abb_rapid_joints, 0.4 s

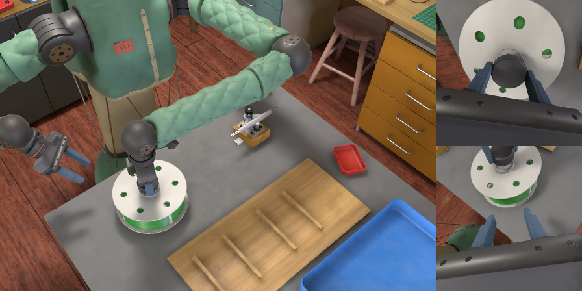R joints -11 75 26 139 -83 67 -10, 530 -355 141, 41 56 -72, 81 -59 0, 51. L joints 98 9 -90 97 -77 91 162, 642 -211 114, -9 3 -100, 95 -29 -9, 59. Torso joints 541. Camera 1379 -436 1168, -54 34 -77, 53 85 0
T_ROB_R: MoveAbsJ [-10.6,74.5,25.6,139.4,-82.5,67.3,-9.6], vmax, fine, tool0;
T_ROB_R: g_MoveTo 50.7;
T_ROB_L: MoveAbsJ [97.8,8.6,-90.4,97.4,-77.5,91.3,161.9], vmax, fine, tool0;
T_ROB_L: g_MoveTo 58.9;
Set_torso [540.8];

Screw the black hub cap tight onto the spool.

T_ROB_R: MoveAbsJ [-10.6,74.5,25.6,139.5,-82.5,67.3,-9.6], vmax, fine, tool0;
T_ROB_L: MoveAbsJ [97.5,8.6,-90.6,97.7,-77.3,91.3,162.1], vmax, fine, tool0;
T_ROB_L: g_MoveTo 52.5;
